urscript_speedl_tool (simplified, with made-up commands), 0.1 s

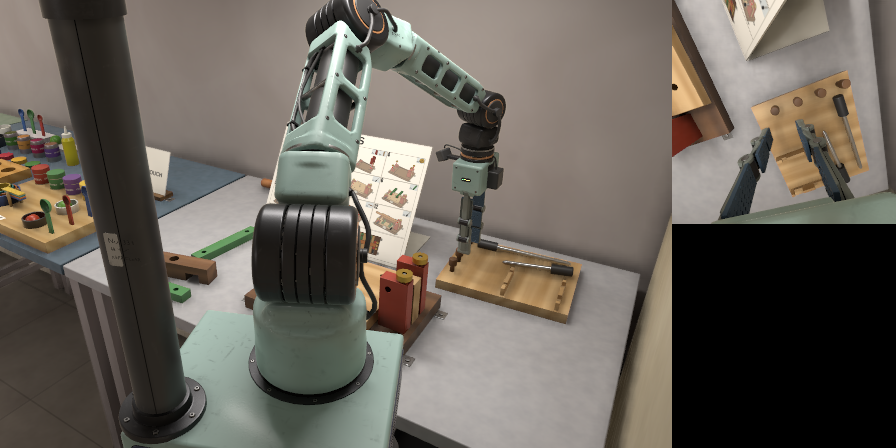R 281 542 997, 4 100 2, 57 -4 82, 43. Base. Camera 1500, 0 45 89, 100 0 0

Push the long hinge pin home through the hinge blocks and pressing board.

speedl(in_tool([-0.029, 0.231, 0.025, -0.15, -0.05, -0.31]), a=5)
rq_move(175)
set_base([0.000, 0.000, 0.00])
